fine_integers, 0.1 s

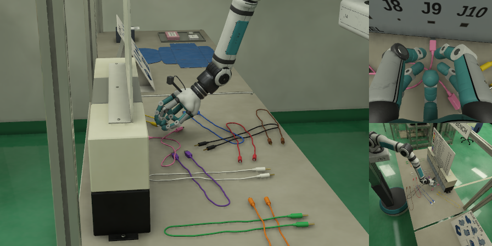R 659 -318 55, 75 8 -66, -47 -64 -61, 29, tips 0 -25 147, 23 -8 147, 12 17 146, 13 -17 93, -19 -7 147. Base. Camera 814 1445 716, -12 -93 -35, -99 13 0
65900,-31795,5504,-23100,10391,-10020,2854,0,-2496,14715,2292,-763,14665,1189,1675,14647,1268,-1711,9348,-1936,-656,14654,0,0,0

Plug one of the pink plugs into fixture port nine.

66065,-32325,5376,-23113,10407,-10057,2884,0,-2495,14717,2278,-769,14669,1146,1620,14680,1250,-1734,9368,-1901,-655,14639,-1,7,0
